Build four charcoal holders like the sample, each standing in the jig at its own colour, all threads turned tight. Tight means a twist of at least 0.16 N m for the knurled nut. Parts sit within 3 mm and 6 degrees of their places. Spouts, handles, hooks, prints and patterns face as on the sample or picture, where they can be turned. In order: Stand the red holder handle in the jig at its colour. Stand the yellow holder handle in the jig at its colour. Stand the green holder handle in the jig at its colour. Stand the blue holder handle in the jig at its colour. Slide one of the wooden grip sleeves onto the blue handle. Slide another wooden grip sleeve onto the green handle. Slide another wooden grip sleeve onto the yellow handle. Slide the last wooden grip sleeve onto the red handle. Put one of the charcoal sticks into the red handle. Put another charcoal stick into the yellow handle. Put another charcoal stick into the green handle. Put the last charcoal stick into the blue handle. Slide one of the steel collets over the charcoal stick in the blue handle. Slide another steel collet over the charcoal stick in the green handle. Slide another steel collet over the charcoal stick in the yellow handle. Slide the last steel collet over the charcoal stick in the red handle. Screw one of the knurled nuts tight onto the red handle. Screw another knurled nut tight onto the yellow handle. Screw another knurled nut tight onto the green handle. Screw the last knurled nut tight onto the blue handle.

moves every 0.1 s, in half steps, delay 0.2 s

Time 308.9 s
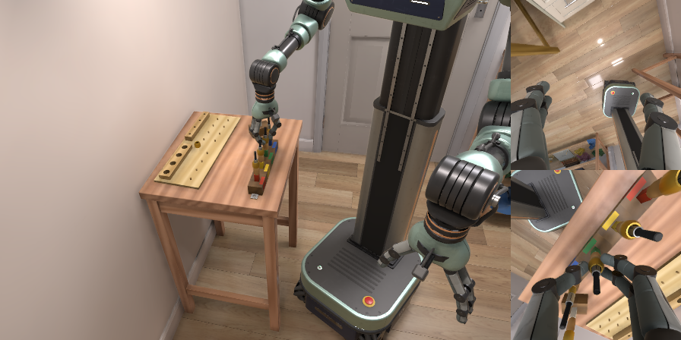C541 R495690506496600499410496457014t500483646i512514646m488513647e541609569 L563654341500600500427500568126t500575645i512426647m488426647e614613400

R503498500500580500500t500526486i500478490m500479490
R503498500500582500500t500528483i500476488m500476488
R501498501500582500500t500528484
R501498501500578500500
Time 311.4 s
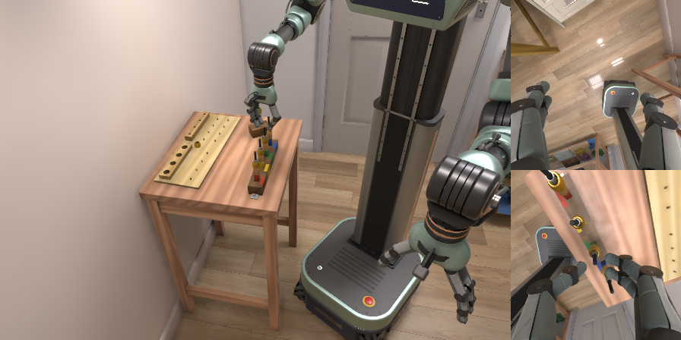C541 R494674507497600502419497559026t500478645i512521646m488521647e532604575 L564654341500600500427500568126t500575645i512426647m488426647e614613400

R426510530500412497500
R423518533500408497500
R426522533499408499500
R426524533499408499500
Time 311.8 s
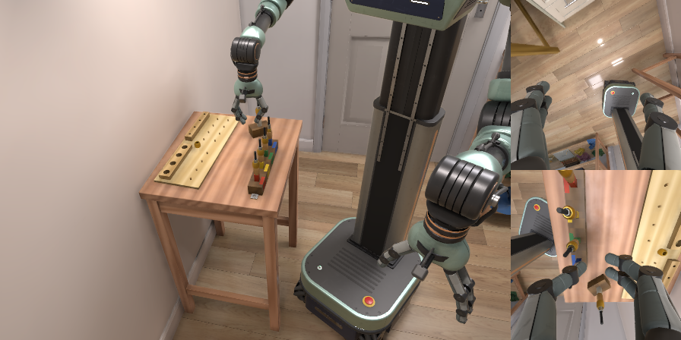C541 R481673512498600502400498508026t500478645i512521646m488521647e512592581 L563654341500600500427500568126t500575645i512426647m488426647e614613400

R432526530499414499500
R430528529497414500500
R433530529497416500500
R435530528499418501500
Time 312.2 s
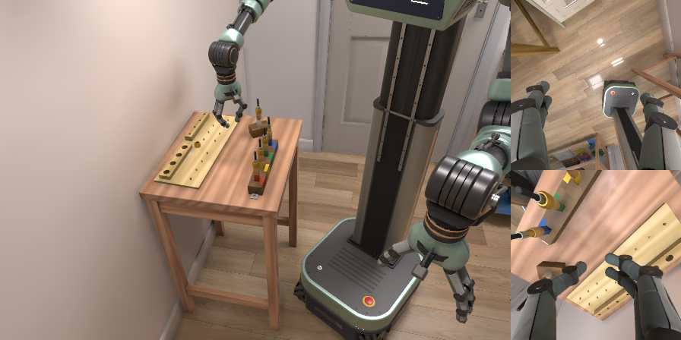C541 R464679519500600500416500445026t500478645i512521646m488521647e502587580 L563654341500600500427500568126t500575645i512426647m488426647e614613400

R439532526499422501500
R437534528499420501500
R440538528499422501500
R443540525499426501500
